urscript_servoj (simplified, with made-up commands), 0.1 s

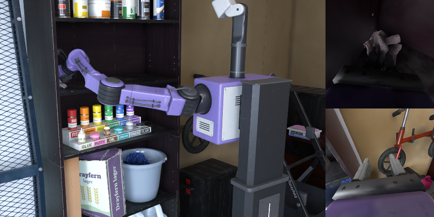R joints 93 51 43 139 -76 132 71, 460 -210 954, 99 -17 0, -17 -99 0, 55. L joints 118 74 77 78 43 66 21, 647 602 1175, 76 40 -52, 48 -88 1, 21. Torso joints 727. Base. Camera -1060 1058 1422, 83 -52 -22, -53 -85 0
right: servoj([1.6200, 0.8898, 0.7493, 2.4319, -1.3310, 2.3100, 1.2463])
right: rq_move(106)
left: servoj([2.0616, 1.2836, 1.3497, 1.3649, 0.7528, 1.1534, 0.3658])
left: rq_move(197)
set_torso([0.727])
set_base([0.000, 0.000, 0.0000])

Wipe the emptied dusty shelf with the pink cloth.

right: servoj([1.6226, 0.8873, 0.7522, 2.4259, -1.3138, 2.2978, 1.2561])
left: servoj([2.1074, 1.3185, 1.3132, 1.5965, 0.6237, 1.3415, 0.4768])
left: rq_move(220)
set_base([0.000, 0.000, 0.0009])
